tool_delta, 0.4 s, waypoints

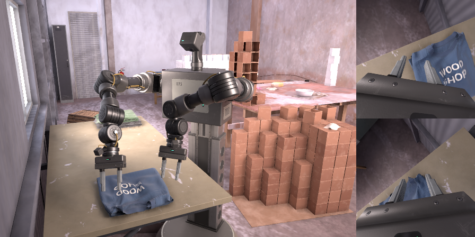R -256 545 951, 7 88 -47, -99 10 3, 51. L -35 544 1043, -14 92 -37, -98 -6 21, 48. Base. Camera 1467, 0 27 96, 100 0 0

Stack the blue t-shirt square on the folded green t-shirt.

R490505507512499482500 L488503508511510470504 B500500500
